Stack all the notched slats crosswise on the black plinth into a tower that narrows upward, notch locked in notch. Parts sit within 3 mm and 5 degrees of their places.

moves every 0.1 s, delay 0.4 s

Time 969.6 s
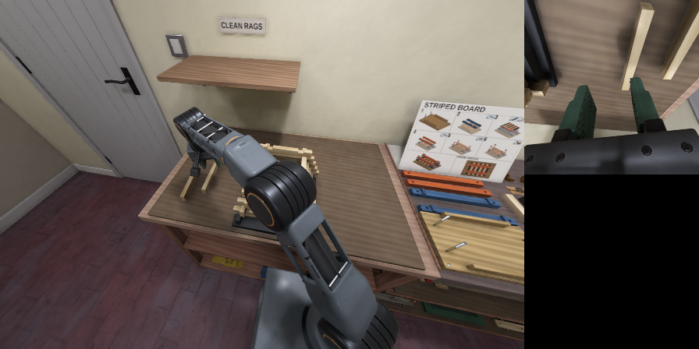C548 R451617368504598521400506492041e507563294

R500514503502504501500
hold
hold
R500508500499500500500
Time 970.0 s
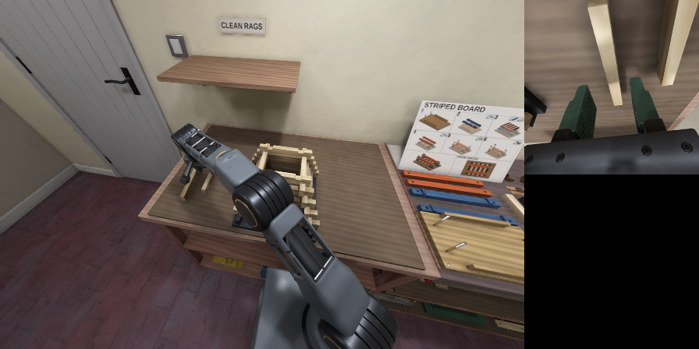C548 R444632373505597525401501515041e500574300

R500516500
R501520501
R501517502
R501514503
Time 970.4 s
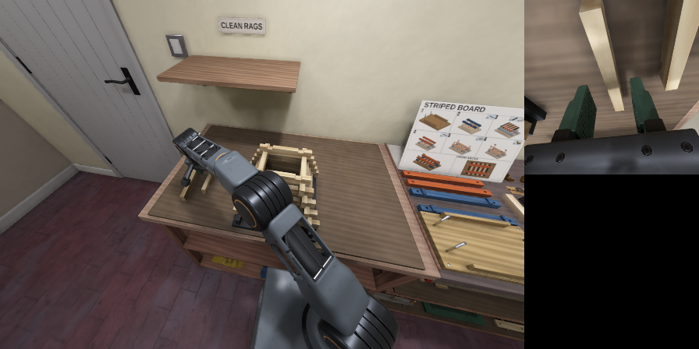C548 R444634374505596526401500517041e500575300

R501512503
R501507502
hold
hold
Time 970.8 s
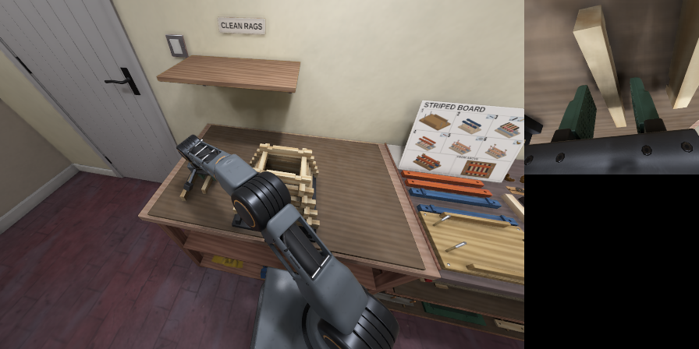C548 R444642374505597525401501517041e499577301

hold
hold
R500500500500500500460
hold
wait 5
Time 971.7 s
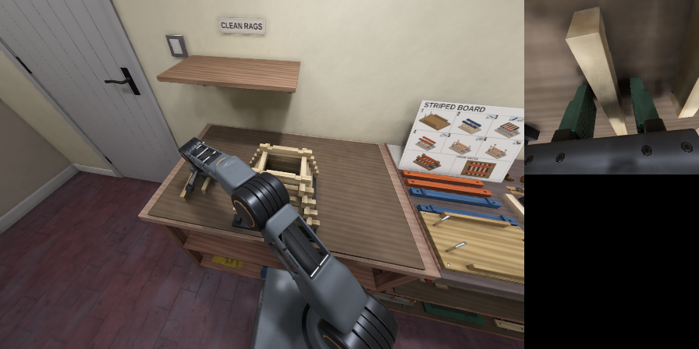C548 R445644375505597525401501517041e499579302

hold
R500497499
R500485499
R501470499
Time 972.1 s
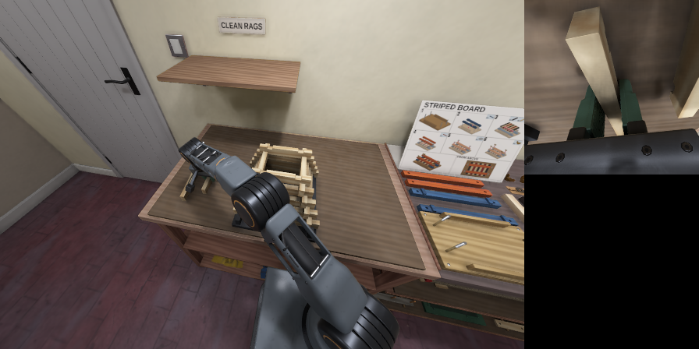C548 R445644375505597525401501517016e499579302

R504456499
R506449497
R510444495
R515445492
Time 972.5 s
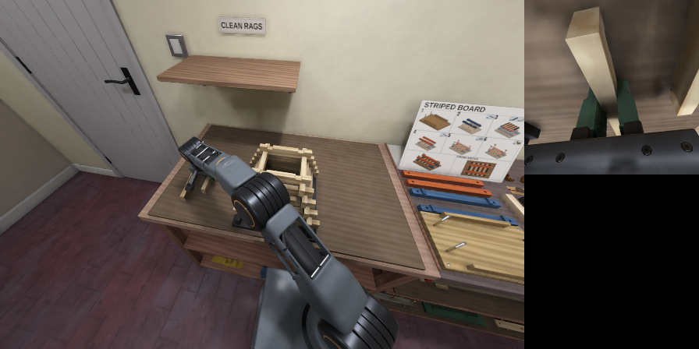C548 R445642374505597525401501517016e499578301

R523449488500501500500
R530455484
R538462480
R544468478
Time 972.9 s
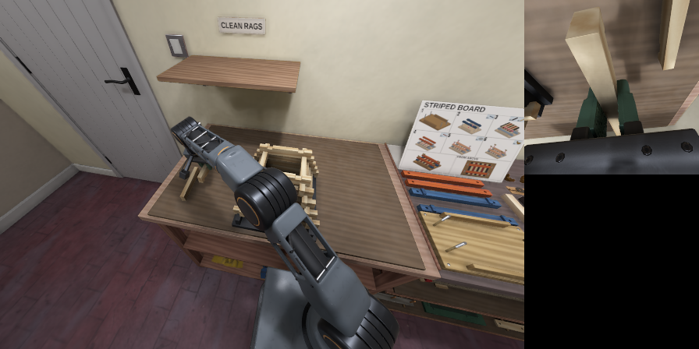C548 R447622373505597525401500517016e502571299

R547472477
R547474477499501500500
R549476478
R550477480
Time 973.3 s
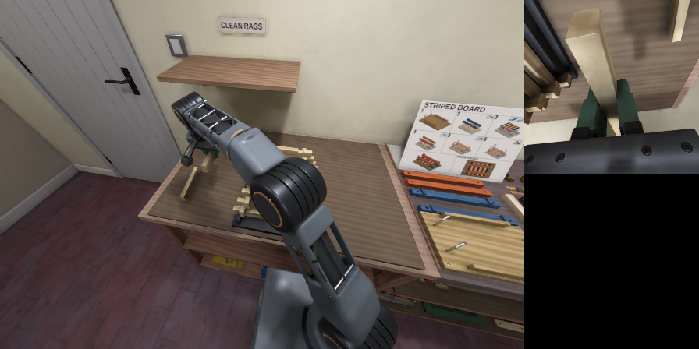C548 R459603367505597526402500518015e512557291

R552479484500501499500
R554480487
R554482489
R555482490500501500500
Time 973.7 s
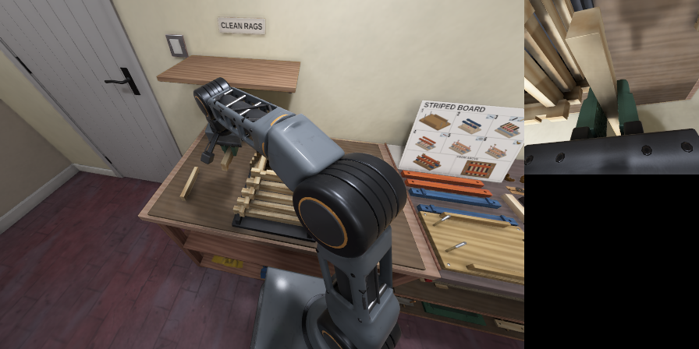C548 R479592358504597525402500518015e527544277

R556483491
R555485492
R549497494499501499500
R541511495
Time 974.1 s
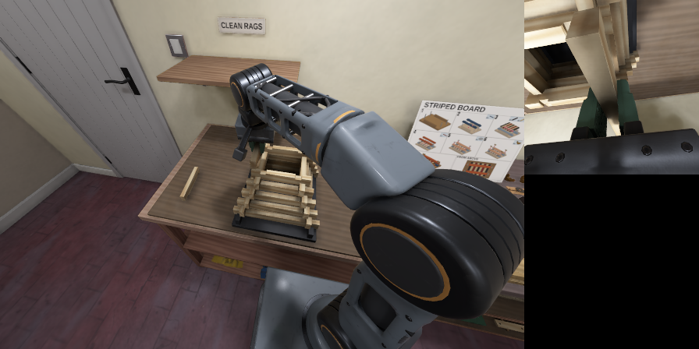C548 R500583351505597525402500519015e539538265

R526523497
R512526499
R503518501
R500507501
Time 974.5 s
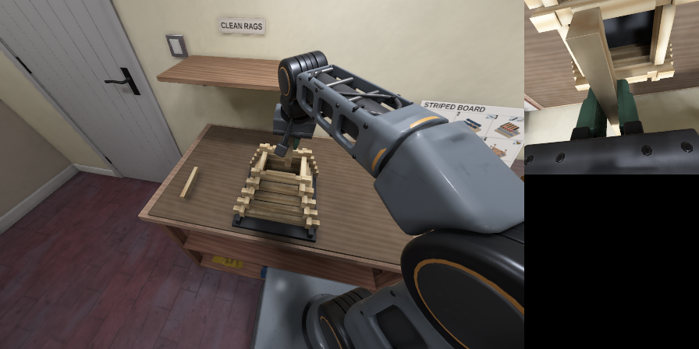C548 R522578348505597525402500520015e545537255

R500501500
hold
R500501500
R500506499
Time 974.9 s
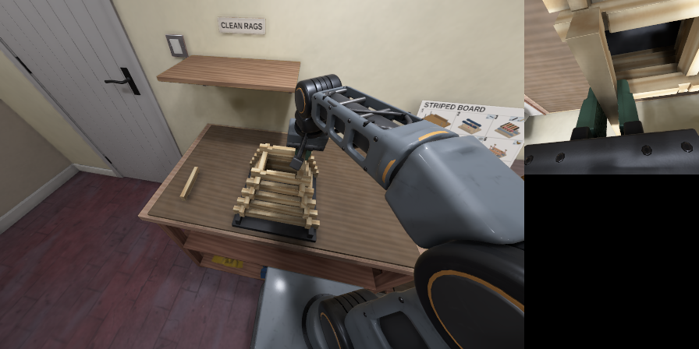C548 R529587347506597524402500520015e546537253

R500512499501501500500
R500514500
R500513500
R500511500
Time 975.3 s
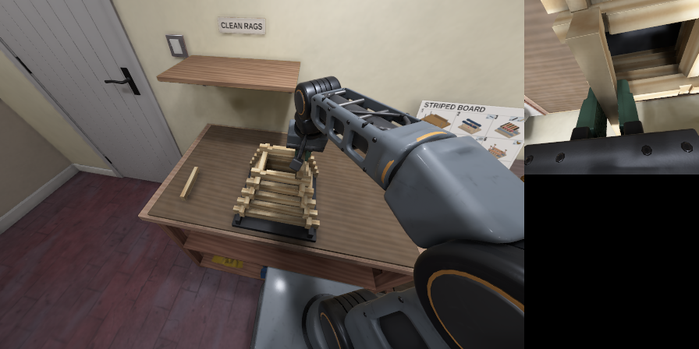C548 R529588347506597524402500521015e546537253

R500509500
hold
R500501500
R500501500
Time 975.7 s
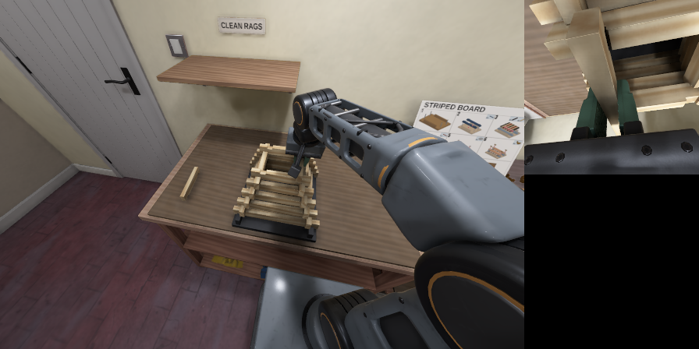C548 R529594347506597525402500521015e546537253

hold
R500501500500500500526
hold
hold
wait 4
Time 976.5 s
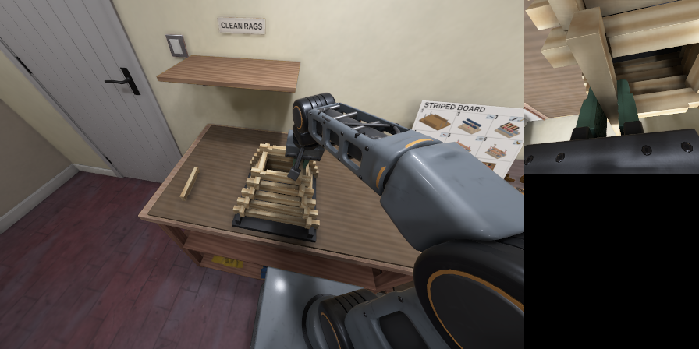C548 R529595347506597525402500521015e546537253

hold
R500497500
R499485500
R497471499
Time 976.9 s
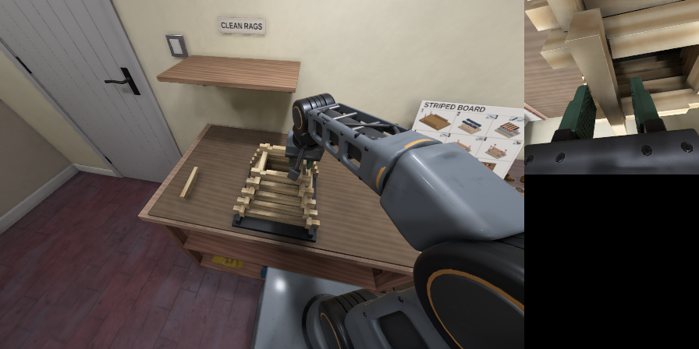C548 R529596347506597525402500521042e546537253

R489459499
R480458501500499500500
R465476504
R453498506500498500500
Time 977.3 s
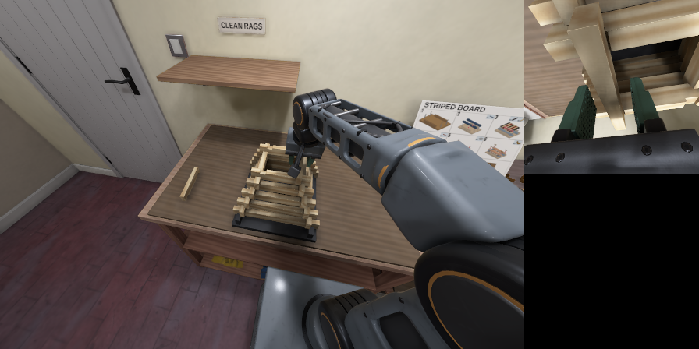C548 R529591347506597525402500521042e546537253

R447517508
R447526508500498500500
R448530508
R449530508
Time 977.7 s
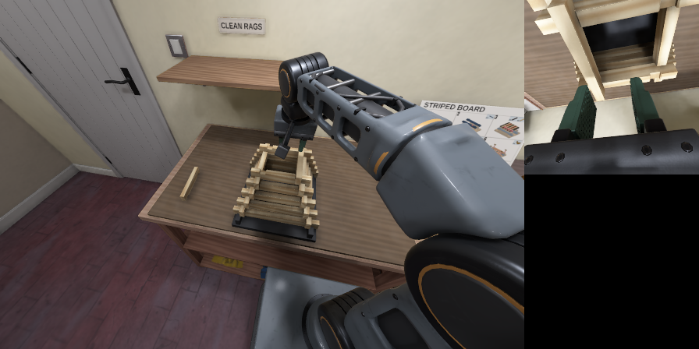C548 R518579347506597525402500520042e545537255

R450529508500499501500
R449530507500498501500
R449530507
R450531508500498500500
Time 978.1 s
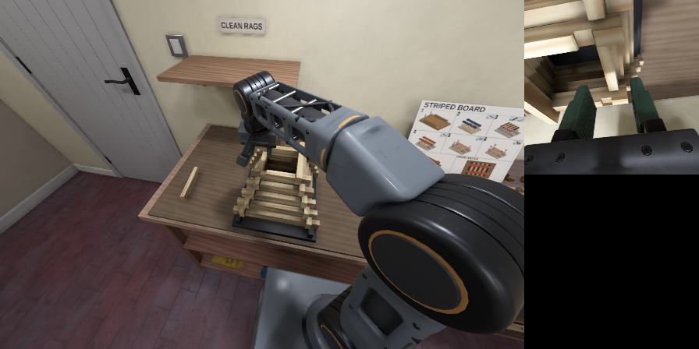C548 R497588351506597525402501518042e539538265

R450532508
R450532508500498500500
R449533507
R450533507501498501500
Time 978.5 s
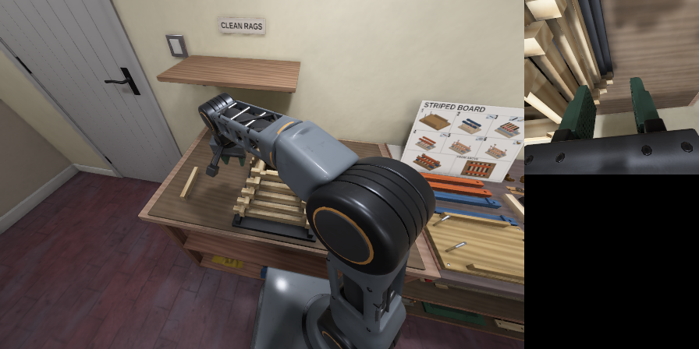C548 R476600354505597525401501516042e528543275

R451532507
R452532507500499501500
R452532508500498500500
R453531508
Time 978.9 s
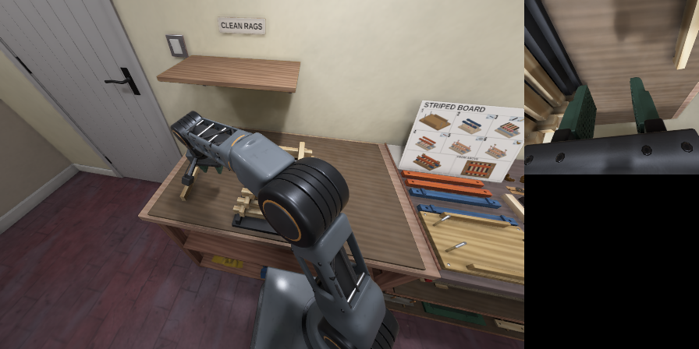C548 R455613357505597525401501514042e514552284

R461528506
R471525505500499501500
R485515503
hold
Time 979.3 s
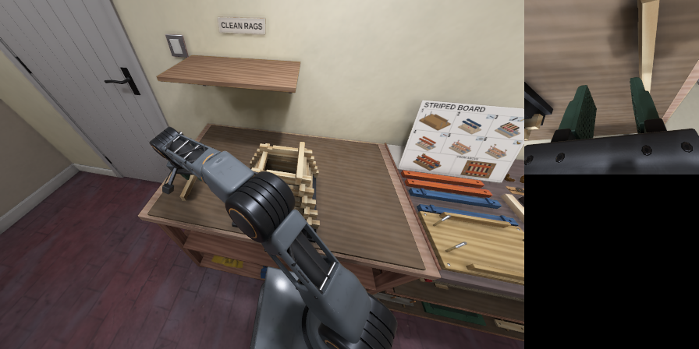C548 R435626360504597526401501512042e499568292

R499500500
hold
R500500501
hold
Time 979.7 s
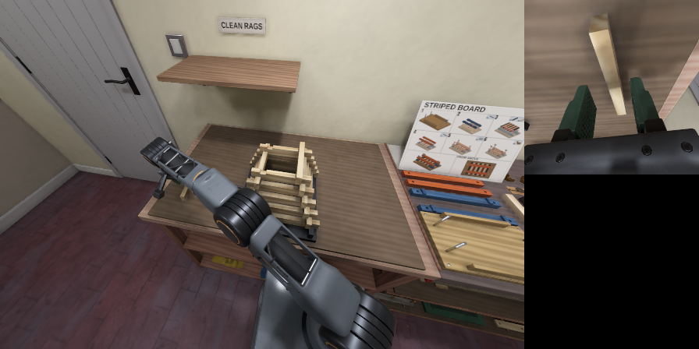C548 R425634361503597526401501511042e490585296

hold
R500508499
R500516499
R500519501
R500518503
R501515503
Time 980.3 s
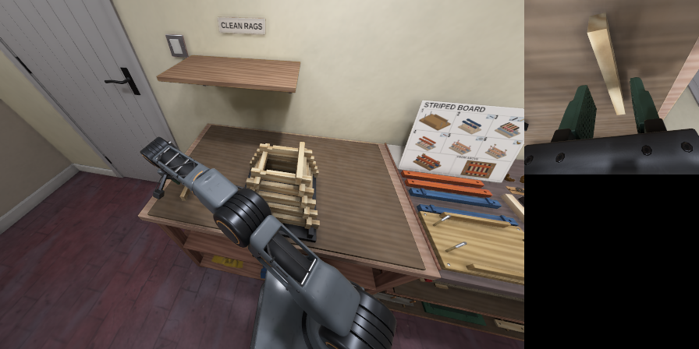C548 R424634362503597526401500511042e489586296

R501512503
R501506502
hold
hold
